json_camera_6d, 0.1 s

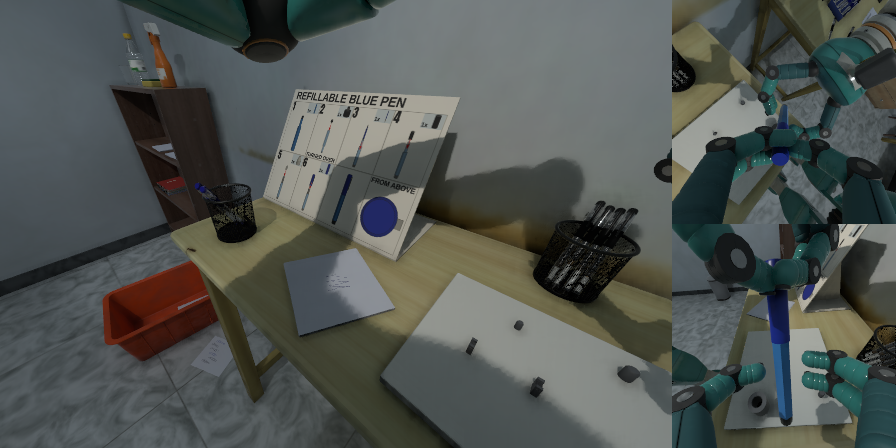R 277 73 143, -61 14 78, 70 -38 61, 34, tips 0 -26 130, 12 25 131, -12 25 131. L 259 9 121, 31 93 19, -3 21 -98, 0, tips 0 11 130, 12 3 128, -12 -14 132. Base. Head 43 32. Camera 297, 0 -85 -52
{"right": {"position": [0.277, 0.073, 0.143], "rotation": [-0.381, -0.915, -0.135, 0.696, -0.380, 0.609], "gripper": 0.034, "thumb": [0.000, -0.026, 0.130], "index": [0.012, 0.025, 0.131], "middle": [-0.012, 0.025, 0.131]}, "left": {"position": [0.259, 0.009, 0.121], "rotation": [0.951, -0.293, -0.095, -0.032, 0.211, -0.977], "gripper": 0.000, "thumb": [0.000, 0.011, 0.130], "index": [0.012, 0.003, 0.128], "middle": [-0.012, -0.014, 0.132]}, "base": [0.000, 0.000, 0.000], "head": [0.752, 0.550]}

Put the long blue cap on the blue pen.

{"right": {"position": [0.283, 0.072, 0.136], "rotation": [-0.381, -0.915, -0.135, 0.696, -0.380, 0.609], "gripper": 0.034, "thumb": [0.000, -0.026, 0.129], "index": [0.012, 0.025, 0.131], "middle": [-0.012, 0.025, 0.130]}, "left": {"position": [0.259, 0.009, 0.121], "rotation": [0.951, -0.293, -0.095, -0.032, 0.211, -0.977], "gripper": 0.000, "thumb": [0.000, 0.001, 0.124], "index": [0.012, 0.007, 0.125], "middle": [-0.012, 0.004, 0.119]}, "base": [0.000, 0.000, 0.000], "head": [0.750, 0.550]}
